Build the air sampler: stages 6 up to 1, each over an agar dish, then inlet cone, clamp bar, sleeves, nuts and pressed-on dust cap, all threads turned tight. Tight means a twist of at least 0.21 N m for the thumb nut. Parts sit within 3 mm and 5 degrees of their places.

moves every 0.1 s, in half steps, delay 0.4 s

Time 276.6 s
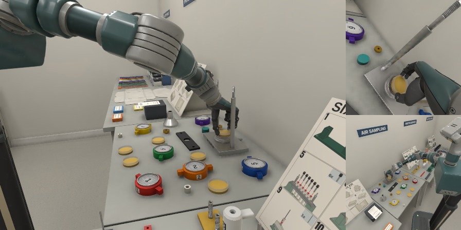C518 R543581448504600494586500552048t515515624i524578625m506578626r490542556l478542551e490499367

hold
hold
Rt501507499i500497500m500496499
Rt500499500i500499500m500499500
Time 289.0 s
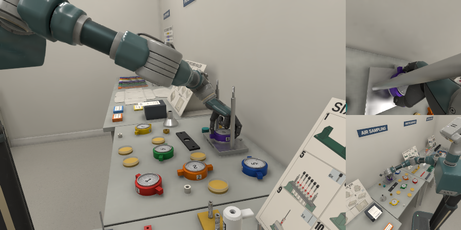C518 R543584449495599487592500462068t515506624i524589625m506589625r490542556l478542551e490510391

hold
hold
R497498500
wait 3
Rt501520499i498488500m501490499r500501499
Rt500510500i499495500m501495500r500501500
R496500499t500499500i500501500m499500500r500499500
Rm500501500r500499500
Rt500499500i500502500m500502500
Rt500498500i500502500m500502500
Rt500497500i500503500m500503500
Rt500491500i500508500m500508500r500499504l500499501
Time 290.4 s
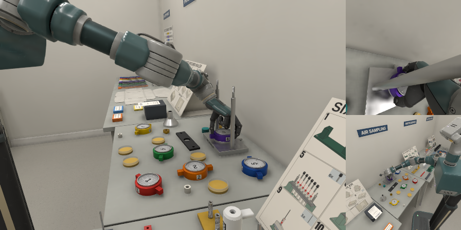C518 R543584449495599487592500461070t514505624i524590625m506590625r490542556l478542551e490510392

Ri500507500l501498505
Ri499504500m500505500r500499507l500498504
Rl501498506
Rr500499503
Rr500500502l501500504
R497488500t501500500r500500502
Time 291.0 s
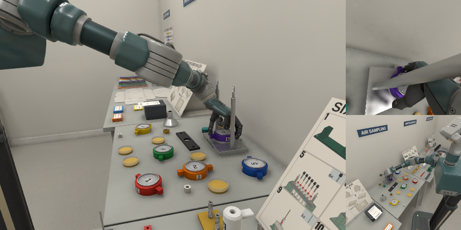C518 R543585449495599487592500461088t514496624i524599625m506599625r490541559l478540554e490510391

R497470500
R489444501501498498500r500500502
R473422506501494498500
R443434511503486500500
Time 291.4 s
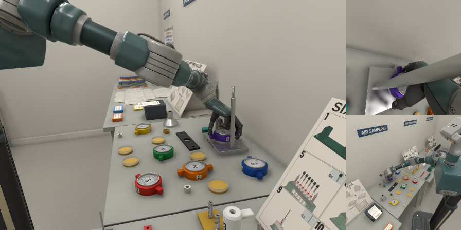C518 R543585449495599487592500461089t514495624i523599625m506599625r490540564l479539559e490510391

R408470517503476500500e500492463
R387502520504472498500e494506468
R382514522504470498500e491512476
R381520521503468500500
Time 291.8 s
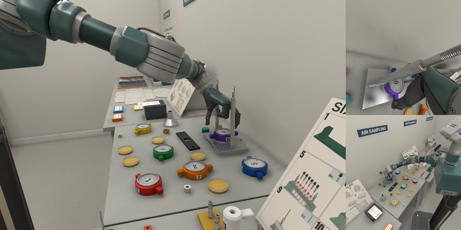C518 R539572450496599488593499464089t515495624i523599625m506599625r490540566l479539560e491507387

R384522520502468501500
R384522520502468501500
R385520522503470500500
R396518518503472500500
